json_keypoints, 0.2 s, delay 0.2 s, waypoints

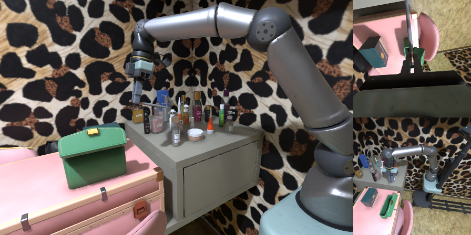R 492 382 1213, -9 28 -96, -99 5 11, 7. Base. Camera -104 602 1335, 81 -51 -29, -54 -84 -2
{"arm": {"points": [502.8, 349.0, 1328.1, 505.6, 381.4, 1211.8, 478.3, 382.6, 1214.7]}, "base": [0.0, 0.0, 0.000]}

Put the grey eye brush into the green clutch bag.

{"arm": {"points": [514.0, 382.7, 1317.4, 506.6, 429.3, 1206.6, 486.8, 429.3, 1209.7]}}
